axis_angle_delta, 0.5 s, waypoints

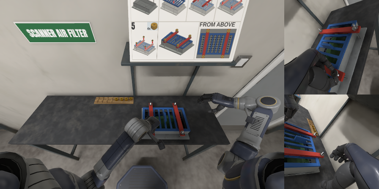R 453 -378 181, 21 31 -93, 53 76 38, 65, tips 15 7 124, 21 86 126, 4 87 125, -12 87 122, -28 89 109. L 336 -62 106, -1 1 -100, -76 65 1, 8, tips 15 -30 124, 15 -62 126, 7 -44 67, -10 -41 60, -21 -40 54. Base. Head 0 49. Camera 111 -2 685, 66 0 -75, 0 -100 0

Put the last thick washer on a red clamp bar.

right position: 0.0 0.0 0.0; rotation: -0.61 -0.14 0.78 0.2; gripper: 6.4; thumb: 0.0 0.0 0.0; index: 0.0 0.0 0.0; middle: 0.0 0.0 0.0; ring: 0.0 0.0 0.0; little: 0.0 0.0 0.0
left position: -0.1 0.1 -0.3; gripper: 0.0; thumb: 0.1 -0.6 -0.1; index: 0.1 0.4 -0.1; middle: 0.0 0.0 0.0; ring: 0.0 0.0 0.0; little: 0.1 0.0 0.0
base: 0.0 0.0 0.0
